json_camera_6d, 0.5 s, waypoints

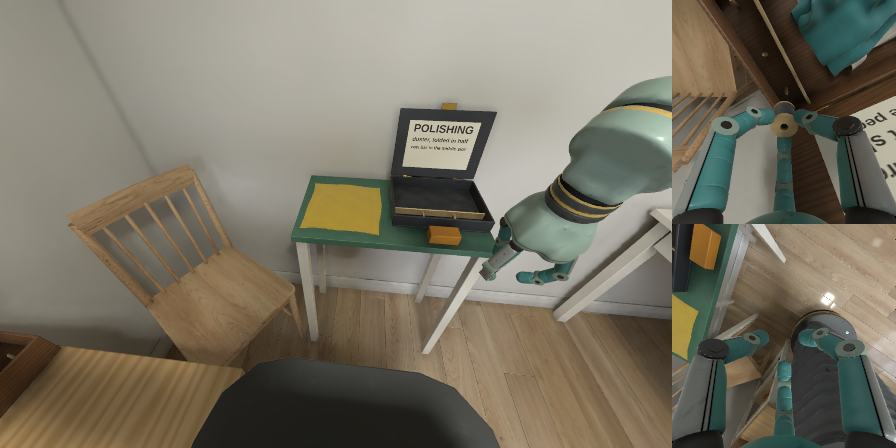R 274 68 408, 2 61 79, -11 79 -60, 40, tips 0 -28 147, 24 14 147, -24 14 147. L -782 158 428, 0 73 68, -11 68 -73, 25, tips 0 21 146, 18 -10 146, -18 -10 146. Base. Camera 553, 0 -73 -68
{"right": {"position": [0.274, 0.068, 0.408], "rotation": [0.994, 0.073, -0.081, -0.107, 0.792, -0.601], "gripper": 0.040, "thumb": [0.000, -0.028, 0.147], "index": [0.024, 0.014, 0.147], "middle": [-0.024, 0.014, 0.147]}, "left": {"position": [-0.782, 0.158, 0.428], "rotation": [0.993, 0.078, -0.083, -0.114, 0.676, -0.728], "gripper": 0.025, "thumb": [0.000, 0.021, 0.146], "index": [0.018, -0.010, 0.146], "middle": [-0.018, -0.010, 0.146]}, "base": [0.000, 0.000, 0.000]}

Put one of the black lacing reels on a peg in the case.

{"right": {"position": [0.274, 0.068, 0.409], "rotation": [0.994, 0.073, -0.081, -0.107, 0.792, -0.601], "gripper": 0.041, "thumb": [0.000, -0.029, 0.147], "index": [0.025, 0.014, 0.147], "middle": [-0.025, 0.015, 0.147]}, "left": {"position": [-0.784, 0.201, 0.462], "rotation": [0.994, 0.078, -0.083, -0.114, 0.677, -0.728], "gripper": 0.011, "thumb": [0.000, 0.009, 0.140], "index": [0.004, -0.001, 0.139], "middle": [-0.003, -0.001, 0.138]}, "base": [0.000, 0.000, 0.000]}
